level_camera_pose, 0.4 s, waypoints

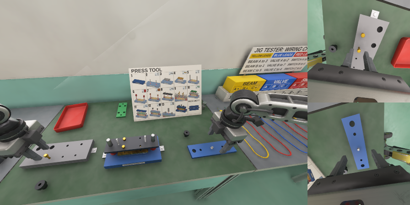R 264 402 245, 0 100 0, 14 0 -99, 74. L -432 400 196, 0 100 0, -12 0 99, 30. Base. Camera 476, 0 62 78, 100 0 0
R566601311500600500514500401074 L392600299500600500488500599030 B500500500

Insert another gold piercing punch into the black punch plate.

L393605299499600500488500599030
